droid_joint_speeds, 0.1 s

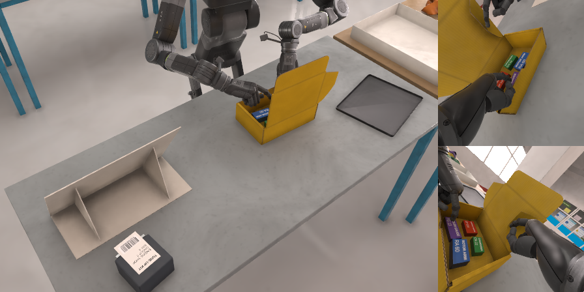R joints 20 29 -14 96 74 -57 -43, 508 -157 141, 28 36 -89, 54 71 45, 0, tips 33 78 94, 31 108 121, 5 40 64, -10 38 59, -22 38 54. L joints 37 33 -68 118 23 -75 48, 366 42 66, -5 1 -100, -89 44 5, 0, tips 33 -78 95, 29 -109 121, 5 -40 64, -10 -37 59, -22 -38 55. Torso joints 393. Base. Camera 1461 -743 1117, -62 29 -73, 41 91 1

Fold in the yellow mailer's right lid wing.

[0.05, -0.20, -0.06, -0.10, -0.32, 0.25, 0.20, 1.00, 0.000, 0.000, 0.000, 0.000, 0.000, 0.000, 0.000, 0.000, 0.000, 0.000, 0.000, 0.000, 0.000, 0.000, 0.000, 0.00, 0.00, 0.00, 0.00, 0.00, 0.00, 0.00, 1.00, 0.000, 0.000, 0.000, 0.000, 0.000, 0.000, 0.000, 0.000, 0.000, 0.000, 0.000, 0.000, 0.000, 0.000, 0.000, 0.000, 0.000, 0.000, 0.00]
